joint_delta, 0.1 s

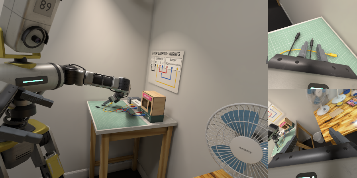R joints 28 36 5 144 -102 87 27, 370 -135 1090, 55 72 -43, 65 -69 -32, 110. L joints 80 38 115 78 38 62 93, -3 647 853, -77 -10 -62, -13 99 0, 30. Torso joints 374. Base. Camera 704 -347 1256, -41 88 -21, 89 44 9

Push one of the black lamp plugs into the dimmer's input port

R503501500499501501502500 L493518525500492480509500 T499 B500500500
